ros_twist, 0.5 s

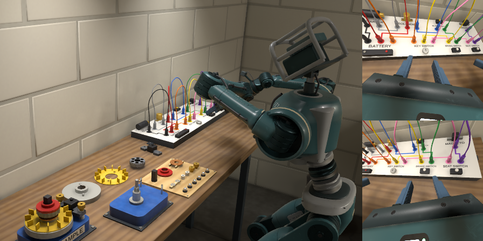R 459 -323 935, 75 22 -63, 28 -96 0, 50. L 458 -125 939, 74 -19 -65, -25 -97 -1, 50. Base. Camera -257 1491 1523, 45 -83 -34, -87 -49 6

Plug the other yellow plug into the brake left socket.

finished: true
